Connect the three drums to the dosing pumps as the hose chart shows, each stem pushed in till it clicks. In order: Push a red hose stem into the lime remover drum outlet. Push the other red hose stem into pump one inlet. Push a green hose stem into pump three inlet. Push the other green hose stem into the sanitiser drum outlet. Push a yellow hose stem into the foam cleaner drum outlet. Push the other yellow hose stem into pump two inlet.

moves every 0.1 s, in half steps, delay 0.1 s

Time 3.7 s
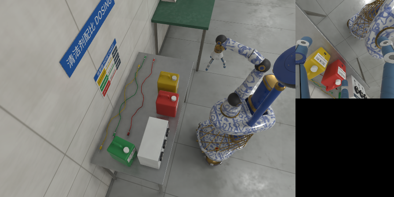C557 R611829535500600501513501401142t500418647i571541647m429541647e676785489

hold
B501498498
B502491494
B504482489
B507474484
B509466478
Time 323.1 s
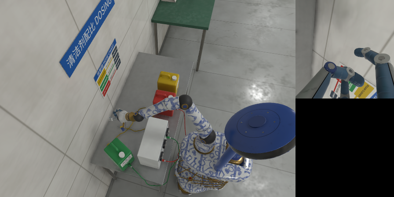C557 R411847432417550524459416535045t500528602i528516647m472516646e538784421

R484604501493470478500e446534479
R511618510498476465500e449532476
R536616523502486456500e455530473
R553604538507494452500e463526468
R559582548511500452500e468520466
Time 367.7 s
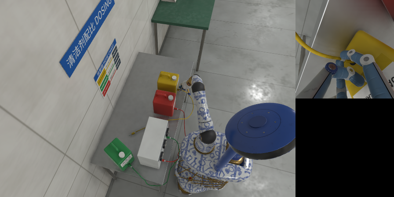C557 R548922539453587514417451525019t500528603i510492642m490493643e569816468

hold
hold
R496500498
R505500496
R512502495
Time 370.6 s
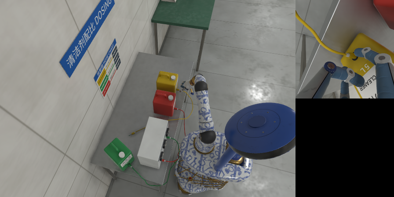C557 R555915535450586514417449522046t500528602i528516646m472516646e574808465

R509378460501488507500
R493378456501488507500e510430440
R481380454500488509500e508434437
R468382452500486509500e500442437
R456386450498486508500e496448437
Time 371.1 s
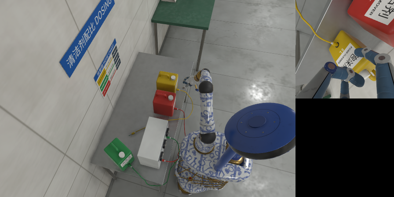C557 R556884524444582511419443514046t500528602i528516646m472516646e577789449

R440396445498484508500
R432406440498484508500
R421420435498484508500
R412430431498484508500
R405442427499484506500
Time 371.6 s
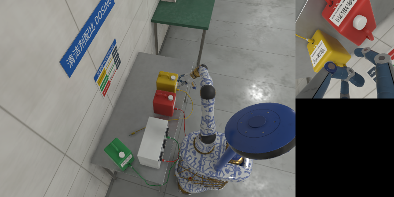C557 R541858509438578504422438504045t500528602i528516646m472516646e575776432

R402452428500486504500
R399458426500486504500
R397464425498486504500
R398470428498486504500
R398476428498486504500
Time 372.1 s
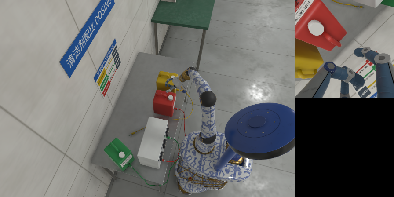C557 R515846489435576496424435494046t500528602i528516646m472516646e572770417

R401480430498486504500
R413484438499488502500
R434488453499492502500
R456494468501496503500
R477496484
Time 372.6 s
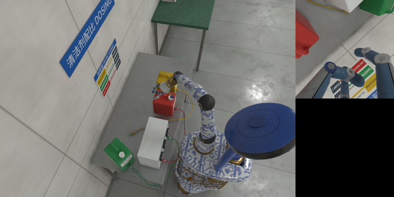C557 R491841473435575489426434487046t500528602i528516646m472516646e569769411

R492498494499498502500
hold
hold
hold
hold
R501500503
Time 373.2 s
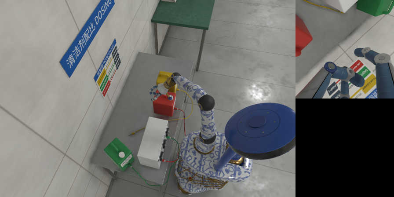C557 R488840470434574488427433486046t500528602i528516646m472516646e569769411

hold
hold
hold
hold
R480510487501496494500
R455522473504492488500
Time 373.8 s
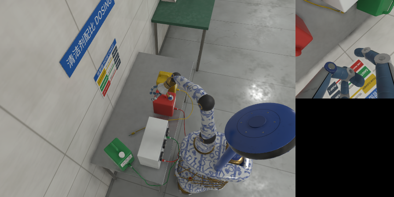C557 R488840470434574488427433486046t500528602i528516646m472516646e569769411

R428536457505490482500
R413544447505488478500
R405558440506486474500
R406568439509486473500e429528520
R411576441509486473500e419534515
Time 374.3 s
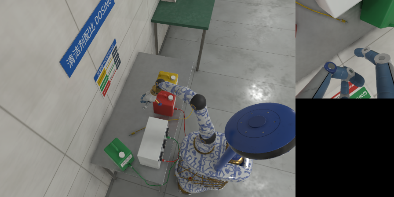C557 R468853458452586484418449474045t500528602i528516646m472516646e557772415

R415584446511488474500e399544496
R422596451511490474500e386554473
R429602455511492474500e382566458
R437608461512492477500e385576448
R443614467512492481500e392588443
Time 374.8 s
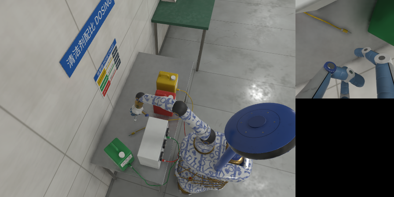C557 R448877445475596488411473462046t500528602i528516646m472516646e531785412

R455620470509494487500e406590446
R468622475506494492500e429584464
R485616481503494499500
R497608487500494504500
R506584492499496506500
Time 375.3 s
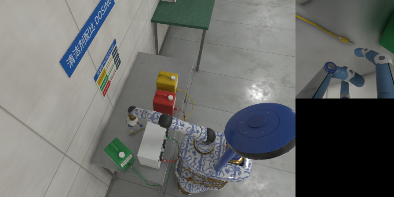C557 R439909437485599492412483455046t500528602i528516646m472516646e509807402

R509558496496498507500
R507528499
hold
hold
R500500500
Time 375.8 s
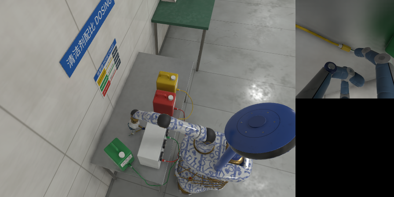C557 R440919436482598490414479454046t500528602i528516646m472516646e507811404

R500502500
R498516499500498500500
R495532497500496500500
R492546498500496500500
R494550499500496500500
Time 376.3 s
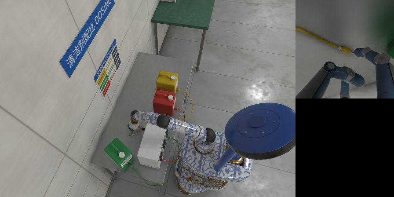C557 R439924436482598490414480453046t500528602i528516646m472516646e506814405

R496544498
R498534499
R501518498
hold
hold
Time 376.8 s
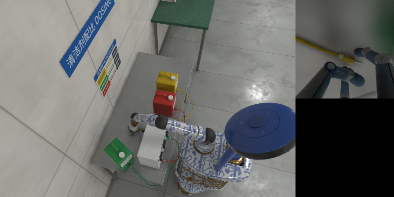C557 R439932436482598490415480451046t500528602i528516646m472516646e503821406

hold
Ri491495500m509495500
Ri491495502m509495502
Ri491495502m509495502
Ri491495501m509495501
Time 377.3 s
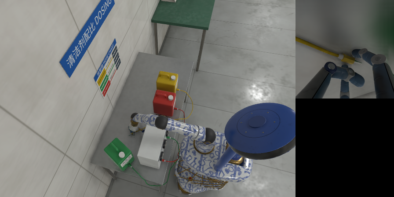C557 R439932436482598490415479451036t500528602i522512648m479512648e503821406

Ri489494499m511493499
Ri488493498m511493498
Ri488493497m512493497
Ri486494496m515493495
Ri484495495m516494495
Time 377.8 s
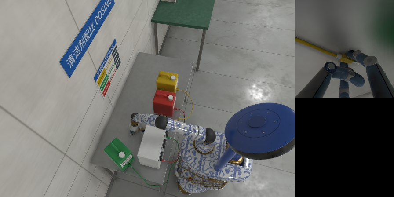C557 R439932435482598490415479451024t500528602i515506649m485506649e503821406

Rm516496494
Ri483497494
hold
R501504503
R500496509e503498513
R499490520500498500500
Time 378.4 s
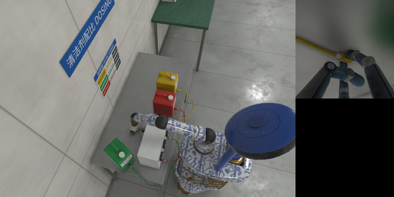C557 R439932436482598489415479451023t500528602i514505650m486505650e503820406

R496486534500496500500
R496488543500494500500
R495494549500494500500
R495498554
R493502553502496501500
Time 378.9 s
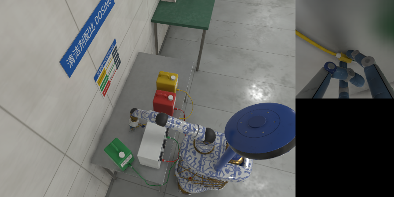C557 R438929446483598489417480448023t500528602i514504650m486504650e504822412

R494506546502494501500
R497510537
R498512526499498502500
R500508513
hold
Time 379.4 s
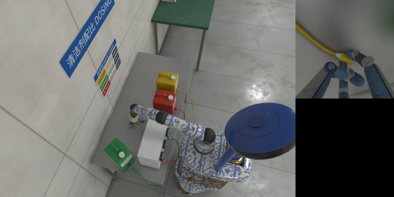C557 R437932456483598488419479446023t500528602i514504650m486504650e503830419

R499500502
hold
hold
R503498508500508500500
R506494519500516500500
R509492527500522500500
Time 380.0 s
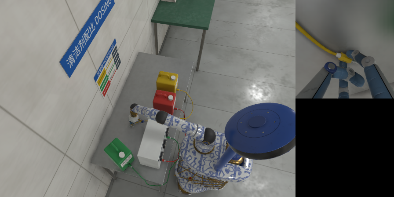C557 R437932456482598489418479447023t500528602i514504650m486504650e504830420

R511492532500526500500
R510498534500528500500
R509504531500526500500
R509506527500522500500
R505506521502516501500
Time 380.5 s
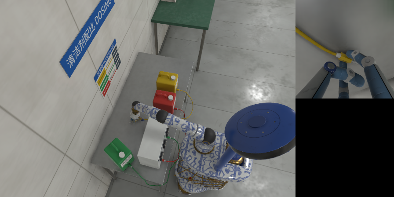C557 R439931465480598493408479467023t500528602i514504650m486504650e504830422

R504504511502510501500
hold
hold
R500500500
Ri504503500m495504500
Ri509506499m491506499
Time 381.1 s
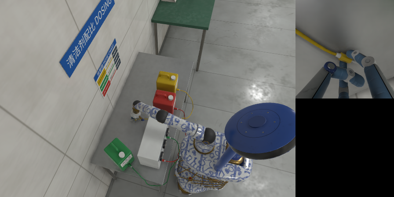C557 R440932467479598495406479475023t500528602i514504650m486504650e504830422

hold
Ri509506499m491506499
Ri509507499m491507499
Ri506505499m494506499
Ri504504498
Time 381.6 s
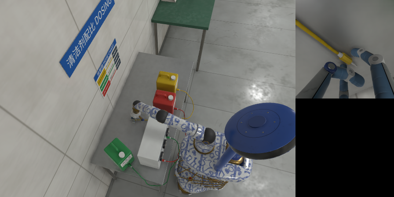C557 R440932467479598495406479475039t500528602i524512649m475511649e504830422

Ri501502498m499502499
Rm500501499
hold
Rm500501499
hold
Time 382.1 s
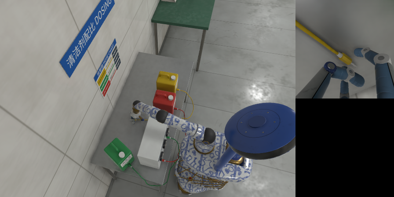C557 R440932467479598495406479474045t500528602i527516647m472515647e504830422

hold
R502492501497506505500
R504486500497512514500e512464511
R506490501496518521500e522452514
R506498501495520527500
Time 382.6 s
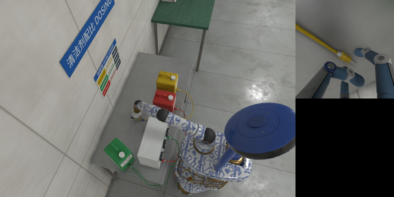C557 R440930467473596495406472480045t500528602i527516647m472516646e506827423

R507502499495522527500
R509502500496520525500
R507502499498516521500
R504502500499512515500
R502500501498506508500
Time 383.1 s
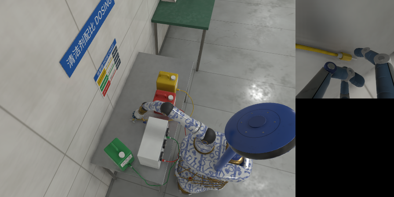C557 R441930468452588499412452497045t500528602i527516647m472516646e513817430

hold
hold
hold
R499506502
R498514504
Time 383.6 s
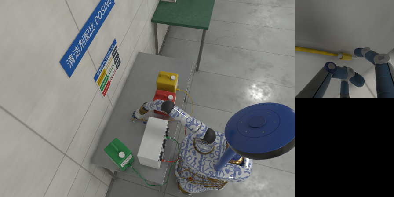C557 R441930468450587499413450499045t500528602i527516647m472516646e515816432

R498516504
R496512503
hold
hold
R500500500
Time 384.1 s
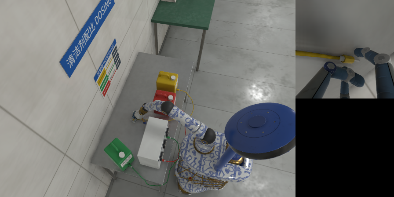C557 R440933468451587499413451499045t500528602i527516647m472516646e514819433

hold
Ri491495500m508496500
Ri491495502m509495502
Ri491495502m509495502
Ri491495501m509495501
Ri489494499m511494499
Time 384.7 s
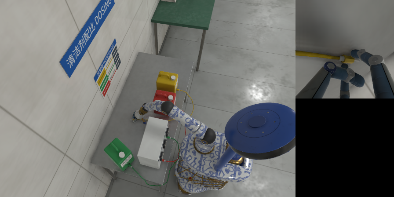C557 R440933468450587499413450499034t500528602i520512649m480512648e514819433

Ri490494500m512493498
Ri491492499m511494498
Ri489491497m513493496
Ri488491496m515493495
Rm515493494
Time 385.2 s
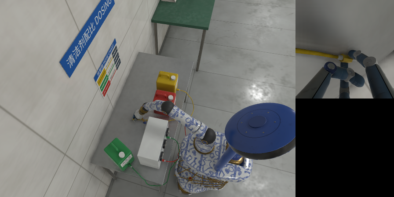C557 R440933468450587499413450499025t500528602i516508651m486506650e514819433

Rm515494494
Rm514495494
R503508499501498498500i487493495
hold
hold
R501504498
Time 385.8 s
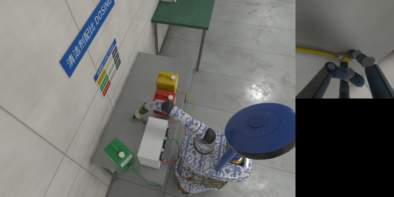C557 R440932469450586499414450498024t500528602i516508652m487505650e514819433

R501498498
R501484498
R502474501500500500500
R500478500i486497495
R500492500m513499495
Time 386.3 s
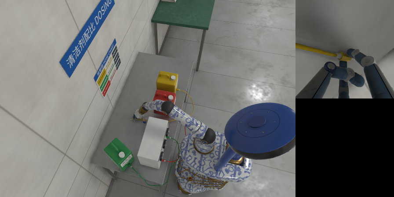C557 R440929469450587499413450498022t500528602i517504652m488502649e514817432

Ri486498495
hold
Ri494502497m506502497
Ri490502496m508504496
Rm509507495
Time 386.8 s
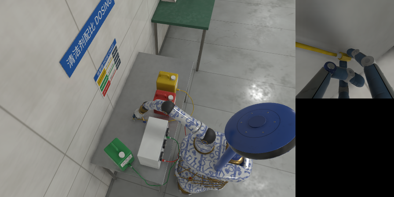C557 R440928469450587499413450498023t500528602i517504652m488502649e514816431

Ri489500496m512507494
Ri490500496m516504492
Rm520499491
Ri488499495m518496491
hold
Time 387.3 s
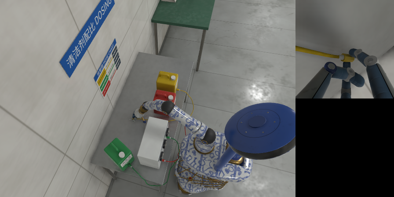C557 R440929468450587499413450498026t500528602i520509652m492511647e514816431

hold
hold
hold
hold
R500508500
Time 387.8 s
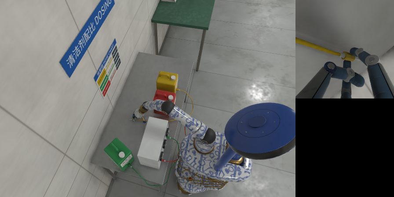C557 R440929468450587499413450498026t500528602i522509652m494510646e514816431

R500516500
R500518500
R500512500
hold
hold
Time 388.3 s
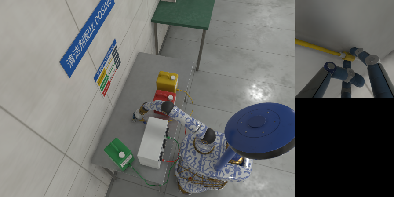C557 R440932468450587499413450498026t500528602i522509652m495510646e514818432

R502500501
hold
Ri505503500m496503499
Ri508505500m490504499
Ri510507499
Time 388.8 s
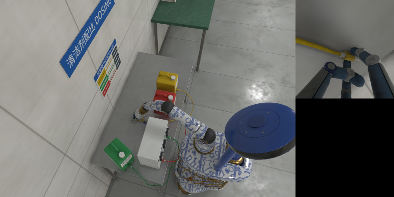C557 R440932469450587499413450498028t500528602i524510652m494510645e514818433

Ri507505498m490503498
Ri500503497m486505501
Ri497501497m487504502
Rm490503503
Ri499500498m495501502
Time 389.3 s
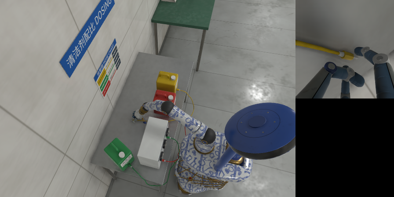C557 R440932469450587499413450498044t500528602i528515649m476516645e514818433

Rm498500501
hold
hold
Ri500501500
hold
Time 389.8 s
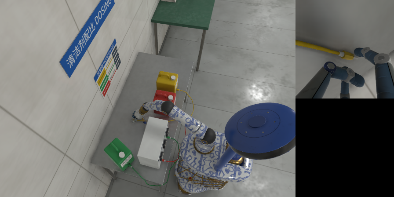C557 R440932469450587499413450498045t500528602i528515647m473516647e514818433

R501500498500502500500
R503502490500512500500
R506502483500520500500
R506502488502516501500
hold
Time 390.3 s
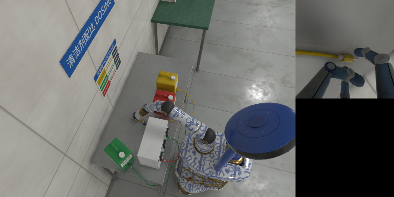C557 R441932466450587503414450506046t500528602i528516647m473516647e514817431

hold
hold
Ri492495500m509494500
Ri491495502m509494502
Ri491495502m509494502
Ri490494501m509495501
